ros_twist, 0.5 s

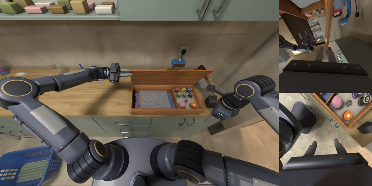R 242 -363 202, 0 0 -100, 71 -70 0, 60. L 489 53 273, 1 -100 0, 93 1 37, 15. Base. Head 0 53. Camera 46 0 652, 61 0 -80, 0 -100 0

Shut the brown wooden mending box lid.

right_twist: {linear: {x: 0.000, y: 0.000, z: 0.000}, angular: {x: 0.00, y: 0.00, z: 0.00}}
right_gripper: {position: 0.060}
left_twist: {linear: {x: -0.075, y: -0.001, z: -0.041}, angular: {x: 0.00, y: -0.44, z: 0.00}}
left_gripper: {position: 0.015}
cmd_vel: {linear: {x: 0.000, y: 0.000}, angular: {z: 0.000}}
head: {pan: 0.00, tilt: 0.00}
